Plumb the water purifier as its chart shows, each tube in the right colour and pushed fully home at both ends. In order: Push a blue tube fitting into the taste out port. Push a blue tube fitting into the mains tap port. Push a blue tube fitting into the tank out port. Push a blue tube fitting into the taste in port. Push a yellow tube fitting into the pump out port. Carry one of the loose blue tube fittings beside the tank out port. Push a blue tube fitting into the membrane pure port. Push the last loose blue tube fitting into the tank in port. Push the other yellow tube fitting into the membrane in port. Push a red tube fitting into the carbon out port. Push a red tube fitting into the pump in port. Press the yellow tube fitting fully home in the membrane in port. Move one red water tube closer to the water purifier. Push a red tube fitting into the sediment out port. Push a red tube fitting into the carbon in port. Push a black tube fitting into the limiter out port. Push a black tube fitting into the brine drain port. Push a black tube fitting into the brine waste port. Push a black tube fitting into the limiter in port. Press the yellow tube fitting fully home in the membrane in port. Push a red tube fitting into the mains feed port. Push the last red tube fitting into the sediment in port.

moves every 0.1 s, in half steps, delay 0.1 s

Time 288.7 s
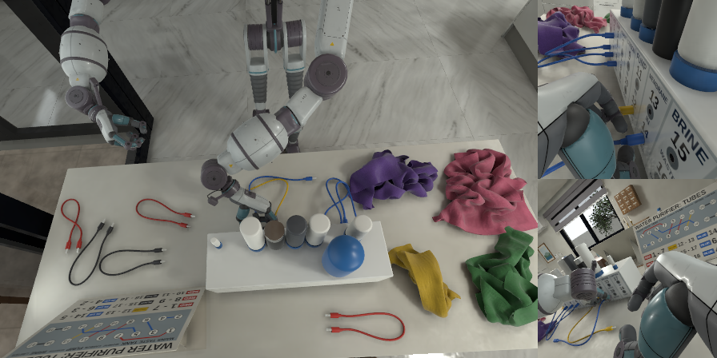C564 R384696388590543498505483402011t524536633i526581635m509554593e334643521 L478733314504579439400500494009t523463633i526420636m509446590e535660409

Lm500499503
Li500501500
L500500500500502500500m499500502
L500500500m499500502
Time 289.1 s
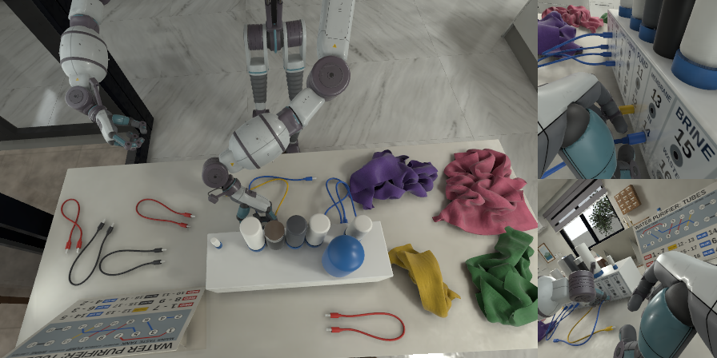C564 R384696388590543498506483402011t524536633i526581635m509554593e334643521 L478733314503579439400500495009t524462633i526421636m509446593e536661409

hold
hold
L499502502500494500500
L501504503500490500500
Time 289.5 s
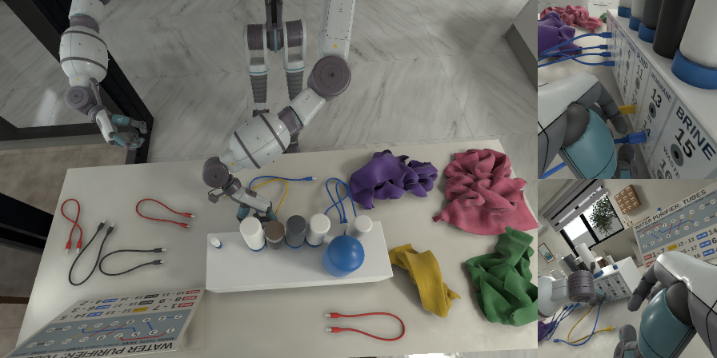C564 R384696388590543498506483402011t524536633i526581635m509554593e334643521 L479733314504579439400500493008t524462633i526421636m508446594e535661410

L498504503500488500500
L500504504498488499500m501499500
hold
hold
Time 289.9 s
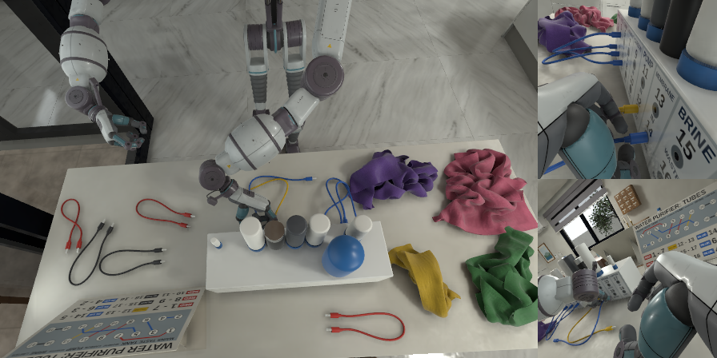C564 R384696388590543498506483402011t524536633i526581635m509554593e334643521 L478734314509579439401500486009t524462633i526421636m509445594e531661410

hold
hold
Lt500499500i500502500m500501500
Lt500496500i501505500
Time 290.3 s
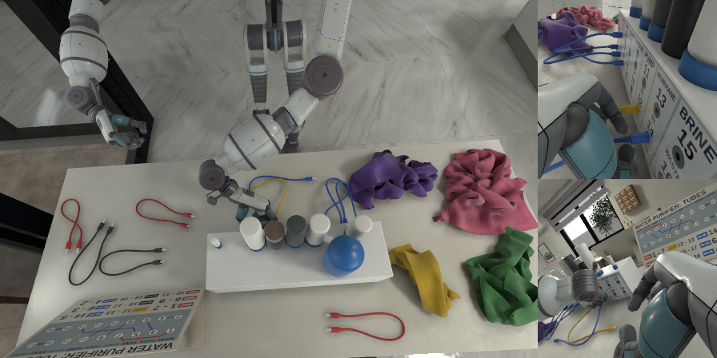C564 R384696388590543498506483402011t524536633i526581635m509554593e334643521 L479734314509579439401500486009t524462633i526421636m509445594e531661410

Li501505500
Lt500496500i501505500
Lt500497500i500505500
Lt500497500i500505500
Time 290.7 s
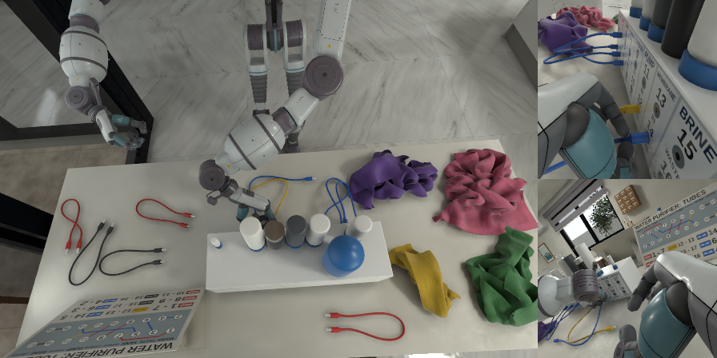C564 R384696388590543498506483402011t524536633i526581635m509554593e334643521 L479734314509579439401500486000t524457633i527428636m509446593e531661410

Lt500497500i500505500
Lt500501500i500500499
Lt501492496i502509495m500500498
Lt502484491i503517490m500501496
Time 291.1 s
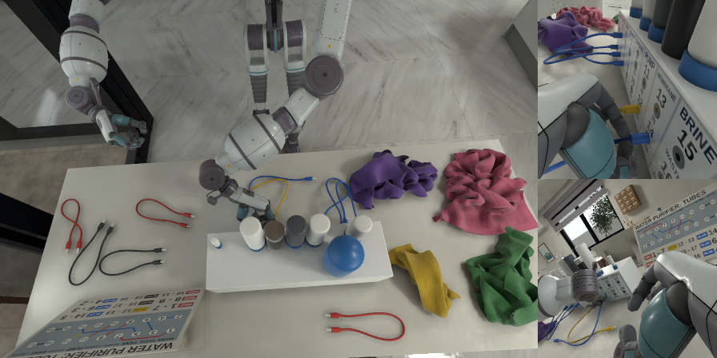C564 R384696388590543498506483402011t524536633i526581635m509554593e334643521 L479734314509579439401500486000t524456633i527430636m509446593e531661410

Lt504477487i505522486
Lt503477487i504523485m500500496
Lm500500496
Lt504477487m500500496
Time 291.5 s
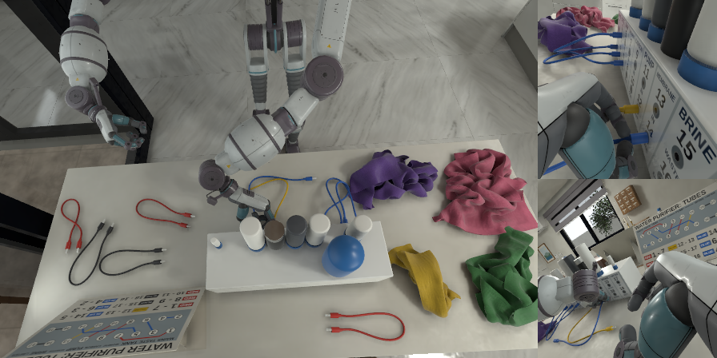C564 R384696388590543498506483402011t524536633i526581635m509554593e334643521 L478734314509579439401500486000t523456633i527430637m509446588e531661410

Li505523484m500500496
hold
Lm500500496
hold
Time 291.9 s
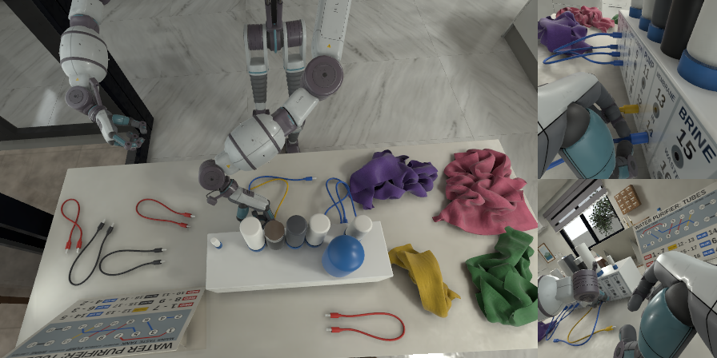C564 R384696388590543498506483402011t524536633i526581635m509554593e334643521 L478734314509578439401500486000t523456633i527430637m509446584e531661410

Lm500500497
L500500500500498500500m500499498
L500500496500492500500
L500500493500484500500m500498498
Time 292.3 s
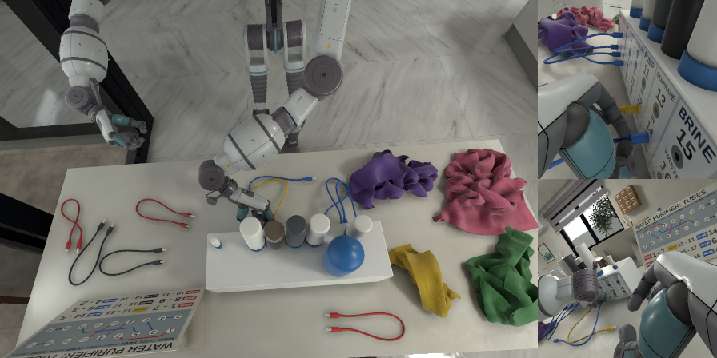C564 R384696388590543498506483402011t524536633i526581635m509554593e334643521 L478734314510579439401500484000t523456633i527430637m509445580e529661411

L500500488500482500500
L500502486500482500500e438494515
L501502484500482500500e433494519
L504504483500484500500e435488516
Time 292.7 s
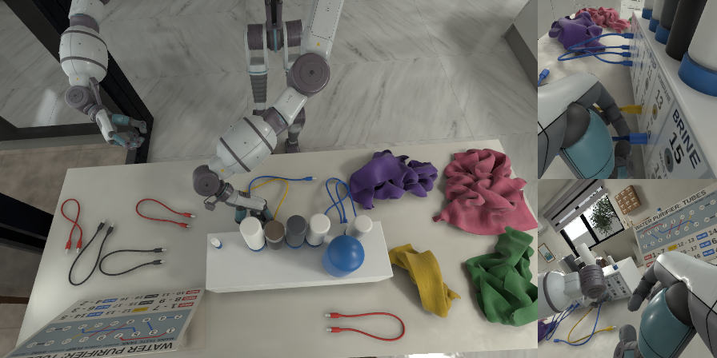C564 R383695389590543497506483402011t524536633i526581635m509554593e334643521 L478733314516579441404500473000t521455633i527430637m509444578e521660412

Le456488510
hold
hold
L500498488
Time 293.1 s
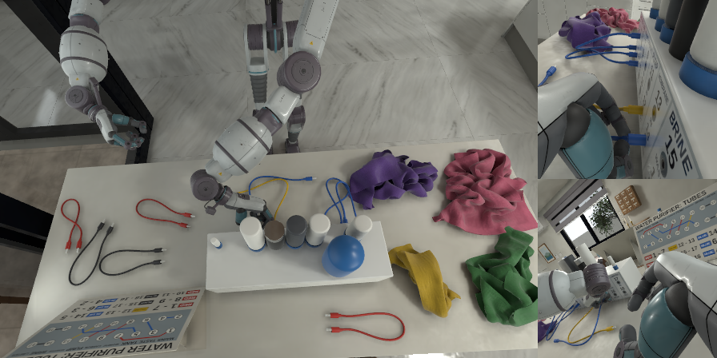C564 R384695388590543497506483402011t524536633i526581635m509554593e334643521 L479734313520579442405499468000t520453632i528432634m509444578e514660415

hold
hold
R518508495502500501500 L499500494t507482490i503518489m500501501
R540512490502500504500 L501502498500500500500t506493496i501506496m500501506
R561518487502502504500 L501502498t504506501i498492500m499502512e500508504
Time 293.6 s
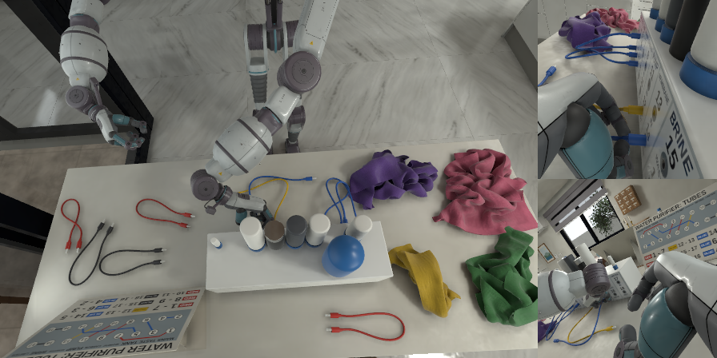C564 R385696388590544498506483402011t524536633i526581635m509554593e334643521 L479734313520579441405499468000t520453632i528432634m509444579e514660415

R575520484501502506500 L501498498t503511502i498487501m499500510
R588524485503502507500 L499490502500506500500t504512502i498486501m499499510
R596522481503502507500e497500465 L500478507498516499500t502508500i499492501m500499506
R600524481505502508500e498504458 L506472520498524499500t501502499i499498500m500499506
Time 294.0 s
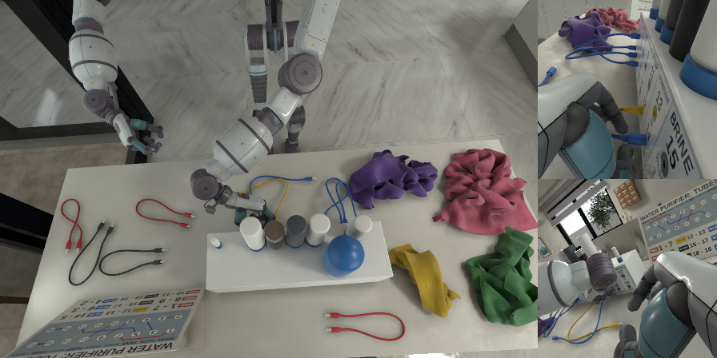C564 R402701384588547498505485401011t524536633i526581635m509554593e333643514 L478733314518579441404500470012t524464634i526419635m508445592e520663414

R603522481503502509500 L509464534498530499500i500501500m500500502
R602522482502502508500 L515462543498534499500m500500499
R596522483502502508500e504510446 L523464546497536501500
R582520484503502507500 L529472540496532500500i500501500
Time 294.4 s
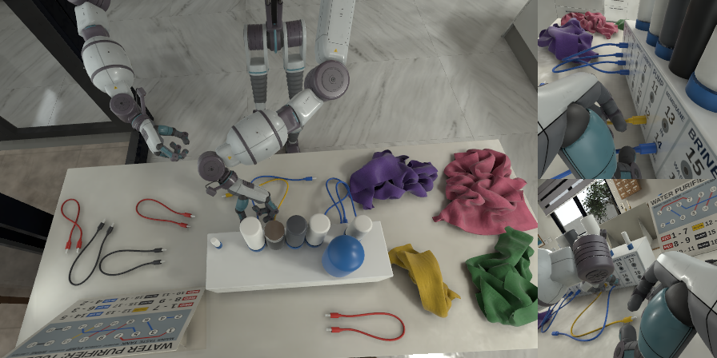C564 R424706381585552499505488401011t524536633i526581635m509554593e333644503 L480726321505578437400500492013t524465633i526419635m508445594e546669414

R571516486501502506500 L532478532496528500500e598498503
R562514488501502506500 L530482527497524498500e586492503
R553512489 L528484523497520498500e573500509
R540512493502500504500 L528494520497516501500e560514517
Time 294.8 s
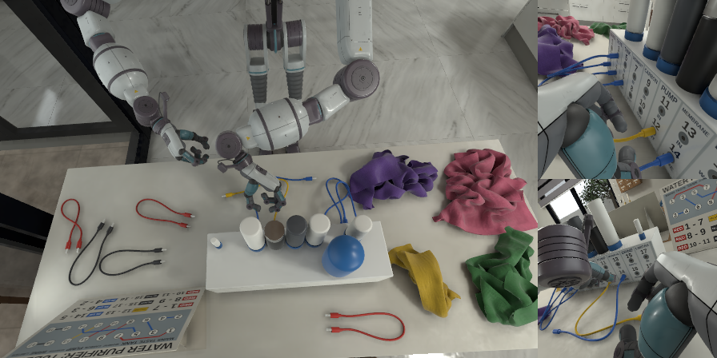C564 R438710378583555499505490401011t524536633i526581635m509554593e334644492 L486721328493576435401501512012t524465633i526419635m508445593e564669415

R535508494 L526492515496514500500e554514520
R533506493501500503500 L527490513496514500500e549512520
R537510495501500503500 L525496516497512501500e550514522
R535506494501500503500 L526494515496512500500e549514524
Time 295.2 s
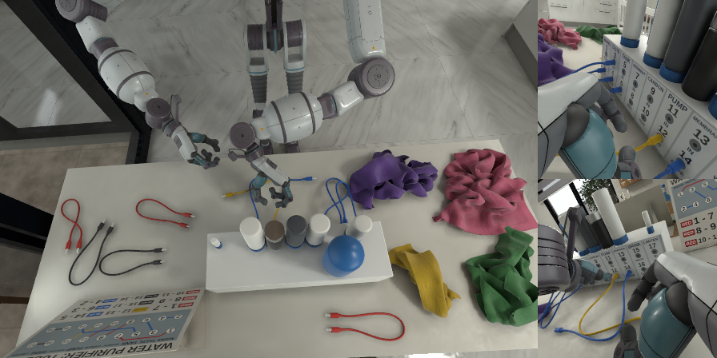C564 R446713376582557499505491401011t524536633i526581635m509554593e335642483 L491720332487575435403502523012t524465633i526419635m508445593e575672419

R533506493501500503500 L526492512496512500500e547514528
R530508493502500504500 L526498515496512500500e545518529
R529508495 L527496513496512500500e545516529
R530508493501500503500 L527498513496512500500e544516531
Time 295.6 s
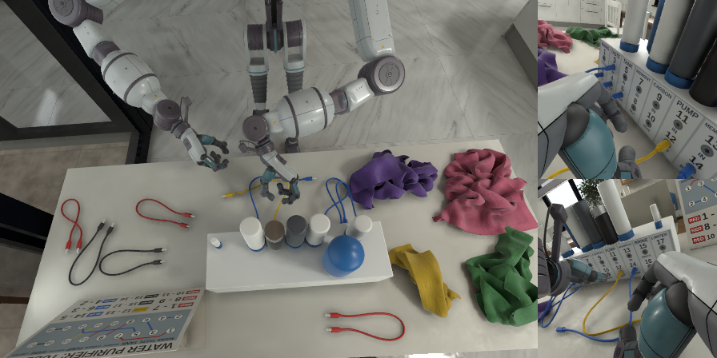C564 R452714375581558499505492400011t524536633i526581635m509554593e335639475 L496718335482573434405503530012t524465633i526419635m508445593e582674424

R532508494501500503500 L527494513494512501500e544510531
R532508494501500506500e511484453 L528494511494512501500
R546512491501502506500e520490444 L540494519494518501500
R566520490503500507500e529500428 L556492527492524502500
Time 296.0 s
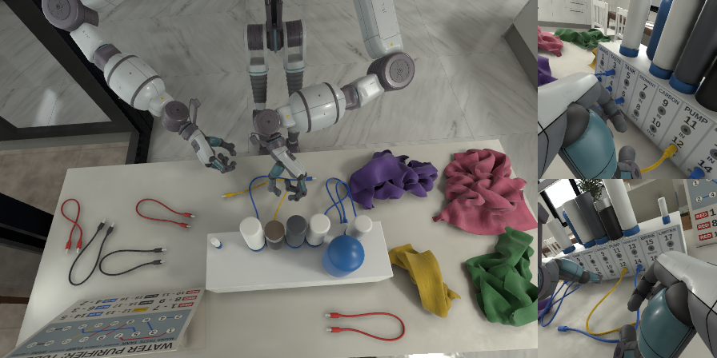C564 R460716374580560499504493400011t524536633i526581635m509554593e338635462 L502717338475571434408504540012t524465633i526419635m508445593e596675431

R579518484503500507500e540510423 L570486531489530502500
R591526485505500508500e547518419 L579490536489534502500
R597522482503502509500 L583484537488536504500
R599526483503502509500 L586484541488538504500e632436580
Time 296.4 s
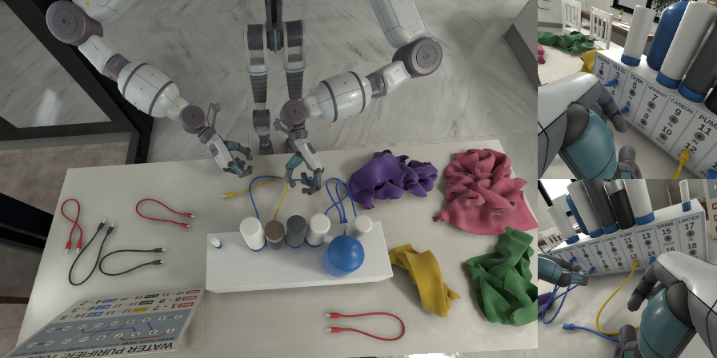C564 R478721370577563501504495400011t524536633i526581635m509554593e349638445 L516715345460566436419507558012t524465633i526419635m508445593e622667443

R597524482502500508500 L586484541490540505500e626426586
R597524482502500508500 L585484538488540507500e614424590
R595524482503502509500 L585486538488538507500e600426593
R588522485505502508500 L584486540490538508500
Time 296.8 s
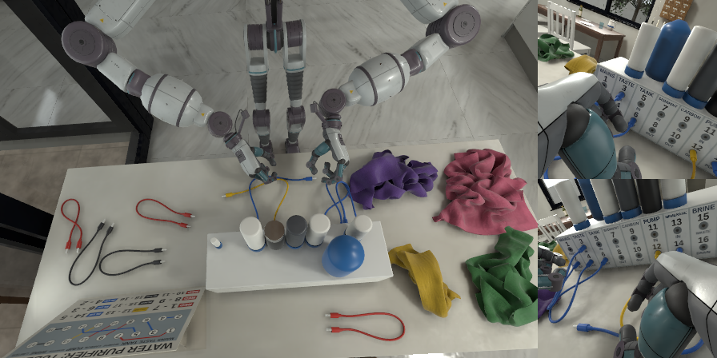C564 R496726367574567502504497400011t524536633i526581635m509554593e360641431 L531712353444560444435510575012t524465633i526419635m508445593e641656457

R575516487503500507500e567510443 L585484538491540511500e574444607
R559514490501500506500e554506456 L587486539491540511500e560456610
R539508492e538504470 L579488536492536509500e545466593
R518506497e519502486 L555490526494524506500
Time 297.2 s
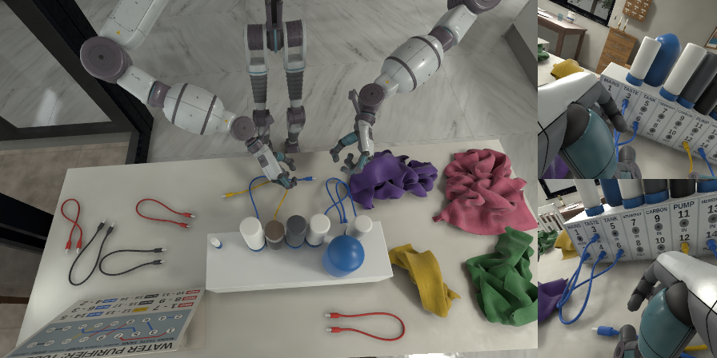C564 R513730364571571503504500400011t524536633i526581635m509554593e376644418 L550708363425553460460513591012t524465633i526419635m508445593e659642482

Re505502496 L531496515498516503500
L521494509498512503500e505514541
L522496510498510503500e498532551
L526498512498510503500e492540557
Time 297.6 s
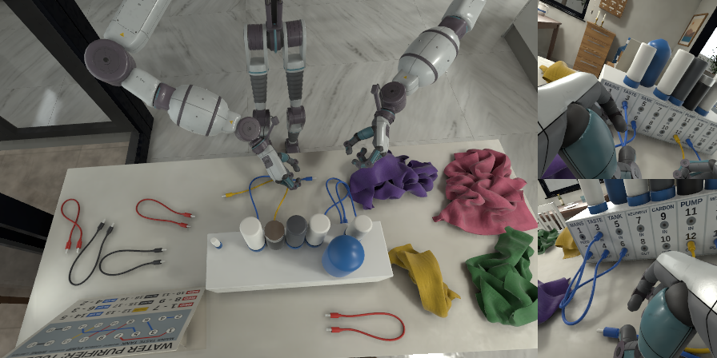C564 R514731363571571503504500400011t524536633i526581635m509554593e376644417 L557707367420550468471514595012t524465633i526419635m508445593e660644492

L524494511497510505500
L526496512498510503500
R499504502 L532500516499510502500
L538492515498512503500e480550561
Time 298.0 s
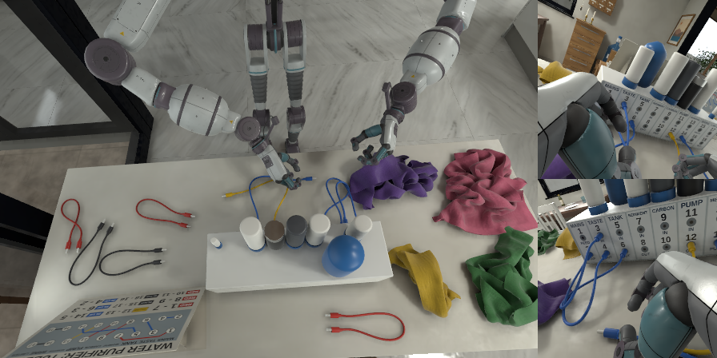C564 R515731364571571503504500400011t524536633i526581635m509554593e377644417 L561707369417548473477515596012t524465633i526419635m508445593e658650500

L540494519498512503500e483540553
L539494518497512505500e488526540
L549492524497512505500e496508536
L569486533497514505500e505492541
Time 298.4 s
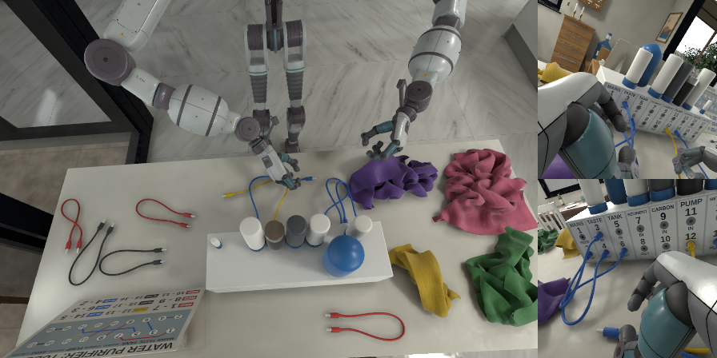C564 R514731364571571503504500400011t524536633i526581635m509554593e377644417 L569705374414546480486516598012t524465633i526419635m508445593e655657511

L586484541498514503500e509482546
L592486545500510504500
L594482546
L593484548
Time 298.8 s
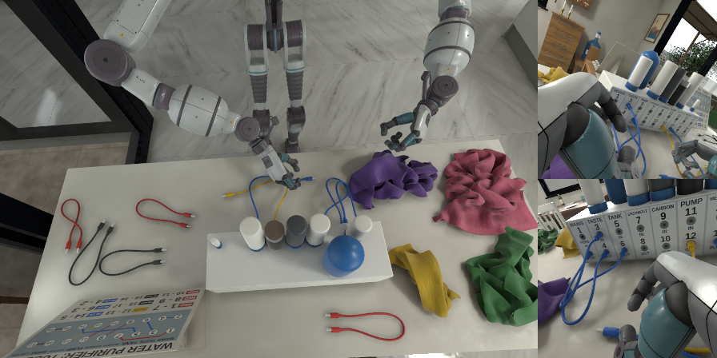C564 R514731363571571503504500400011t524536633i526581635m509554593e376644417 L586702382411543486493517598012t524465633i526419635m508445593e657654521

L593486548500502500500e507468548
L594486546e505472544
L591486544e503476540
L583488541
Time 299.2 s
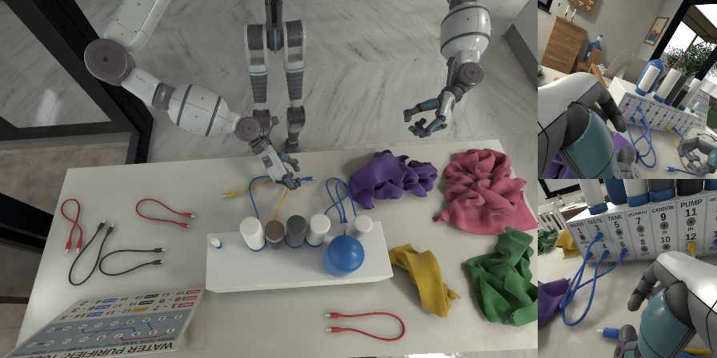C564 R514730363571571503504500400011t524536633i526581635m509554593e377644417 L609698394411543486494518598012t524465633i526419635m508445593e659645534

L570488535
L554492527
L537496517
L516498505
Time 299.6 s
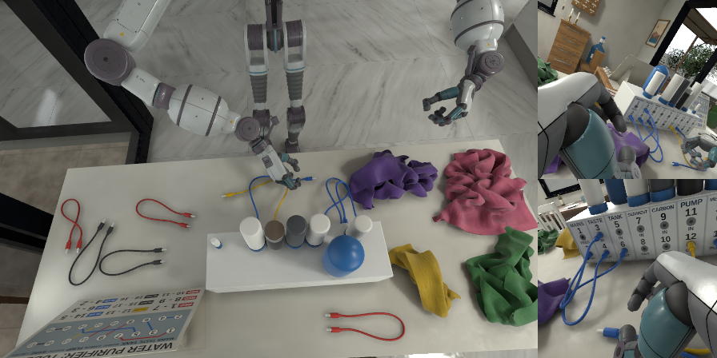C564 R514731364571571503504500400011t524536633i526581635m509554593e377644417 L622696401411543487494517598012t524465633i526419635m508445593e659642538

hold
hold
L500500500
R507504500
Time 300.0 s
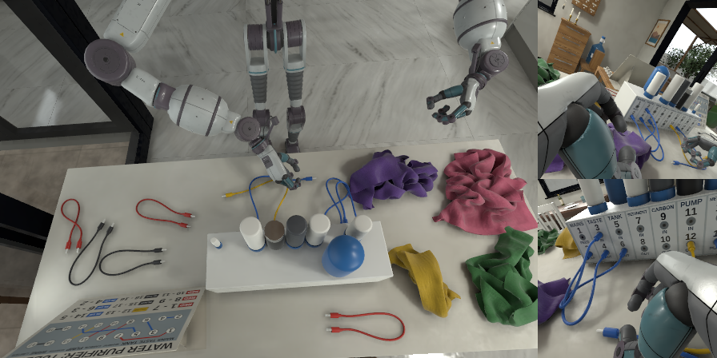C564 R514731363571571503504500400011t524536633i526581635m509554593e377644417 L624696401411543487494517598012t524465633i526419635m508445593e659642538

R519512500
R529522502
R535530501
R533532500
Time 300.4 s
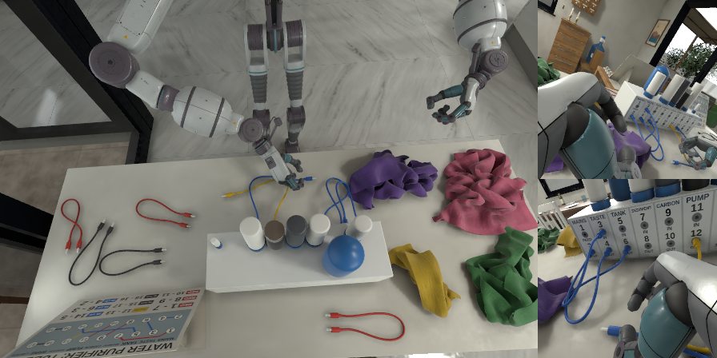C564 R518733364571571503504500400011t524536633i526581635m509554593e380646416 L624696401411543487494517598012t524465633i526419635m508445593e659642538

R523530501
R512526500499500502500
R504518500
R500514500500500500500e506506499
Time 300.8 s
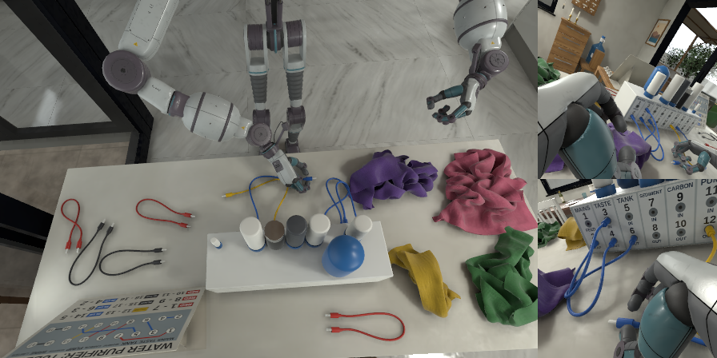C564 R523739364570571503504500400011t524536633i526581635m509554593e385652416 L624696401411543487494517598012t524465633i526419635m508445593e659642538

R499514502
R500512500
Rm499501501
hold
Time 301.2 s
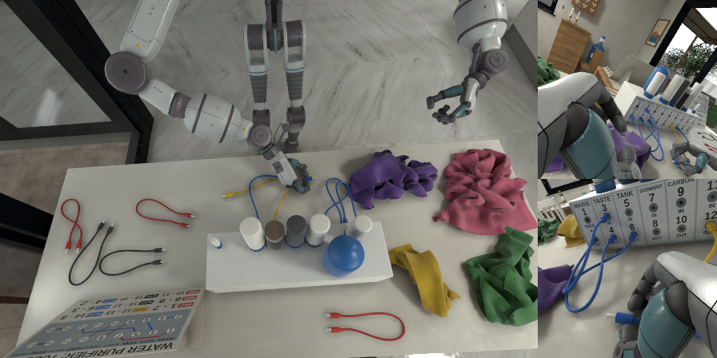C564 R523741364570571503504500400011t525536633i526581635m509554592e386653416 L624695402411543487494517598012t524465633i526419635m508445593e659642538

hold
Rt499499501
Rm500501502
hold
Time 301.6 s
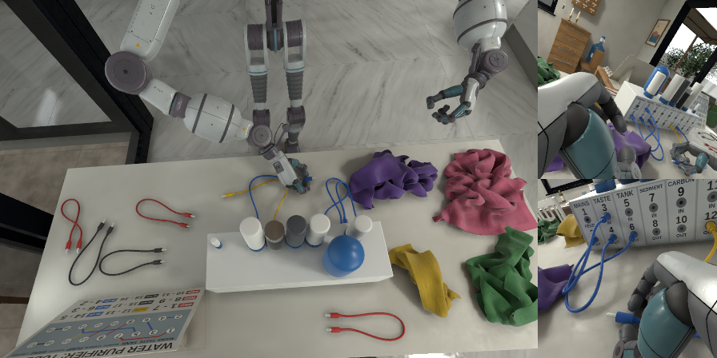C564 R523741364570571503504500400011t525536633i526581635m508554592e386653416 L624696402411543487494517598012t524465633i526419635m508445593e659642538

Rt499502501i500497500m500500501
R500508500t499504500i500495500
hold
Ri501495500
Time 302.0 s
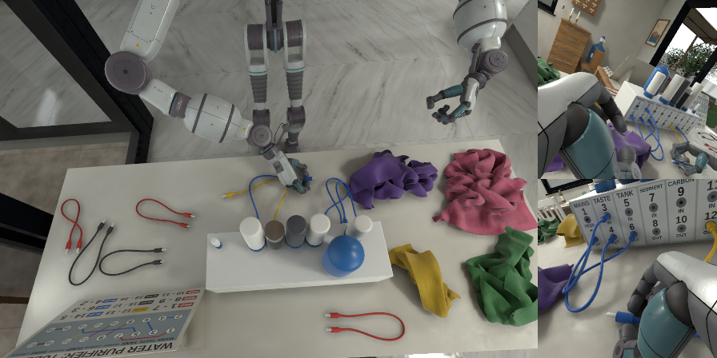C564 R523741364570571503504500400008t525538633i526579635m508554592e386653416 L624696402411543487494517598012t524465633i526419635m508445593e659642538

Ri501495500
Rt499502500i501495500
Rt499503500i501495500
Rt499499500i500499500
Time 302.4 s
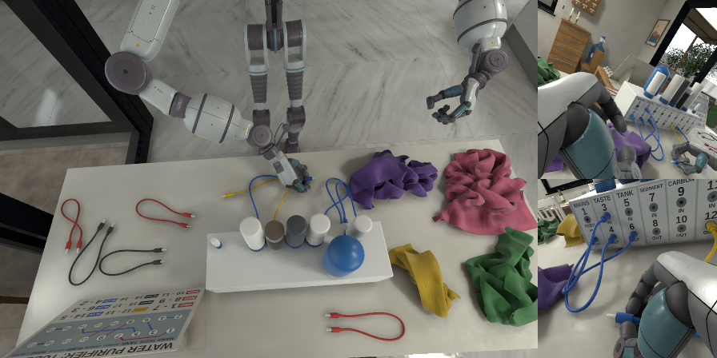C564 R523741364570571503504500400003t525540633i527572636m508554592e386653416 L624696402411543487494517598012t524465633i526419635m508445593e659642538

Rt500507497i501493496m500500499
Rt501516493i503485491m500500497
Rt502522489i504479487m500500496
Rm500500496
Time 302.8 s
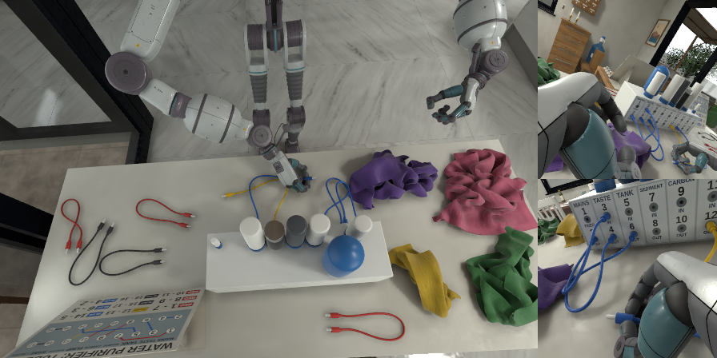C564 R523742364570571503504500400000t526542632i530570635m508555590e386653416 L624696401411543487494517598012t524465633i526419635m508445593e659642538

Rm500500496
Rt502522490m500500496
Ri504480488m501500496
Rt502522489m501500496
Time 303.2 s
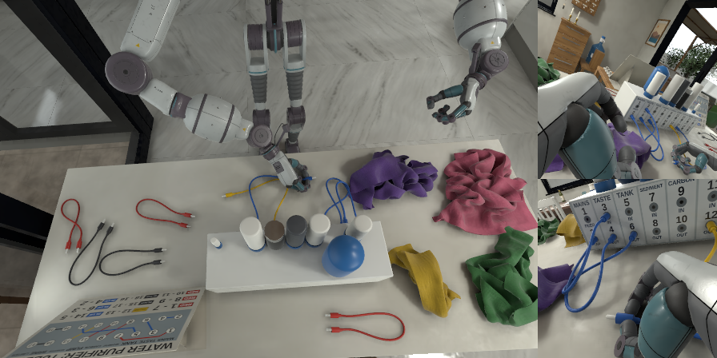C564 R523742364570571503504500400000t525542632i528570635m508555585e386653416 L624695401411543487494517598012t524465633i526419635m508445593e659642538

hold
R500504500m500500496
hold
hold
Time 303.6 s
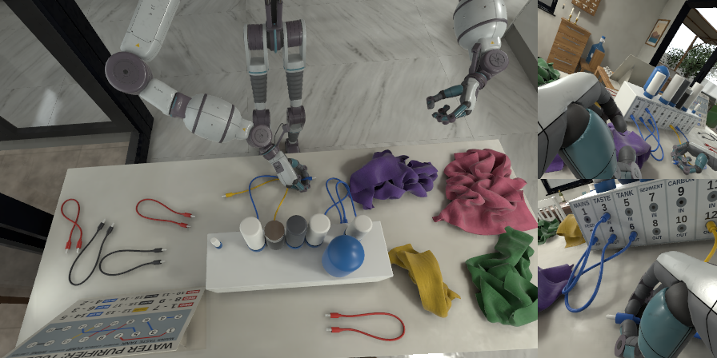C564 R523742364570571503504500400000t525542633i527570635m509555582e386653416 L624696401411543487494517598012t524465633i526419635m508445593e659642538

R502488501m500501498
R506466502
R511440498500502500500t502520490i504481488e499460480
R515428495502508501500t501516492i503484491m500501499e503450473
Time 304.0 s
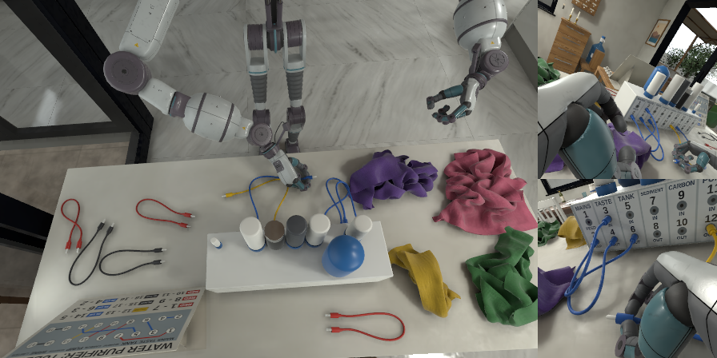C564 R524737364570571503504500400000t525542633i527570635m509556578e385649414 L624695401411543487494517598012t524465633i526419635m508445593e659642538

R518428490505520503500t501512494i502488493m500501498e514458471
R518440487507530504500t502513494i502487493m500500499e525476473
R515458484508536505500t502515493i501485491e534492477
R514476483508538505500t503517491i503483490m500499501e542506479
